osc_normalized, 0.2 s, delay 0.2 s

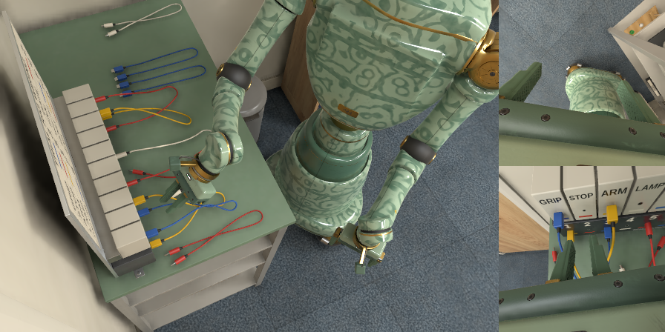R 637 -260 995, 62 -34 -70, -48 -88 1, 22. L 431 198 789, 0 0 -100, 0 -100 0, 110. Base. Camera 934 41 2041, -42 -16 -89, -50 87 8

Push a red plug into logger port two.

[0.054, 0.115, -0.090, 0.004, 0.007, 0.022, 0.61, 0.000, 0.000, 0.000, 0.000, 0.000, 0.000, -1.00, 0.000, 0.000, 0.000]
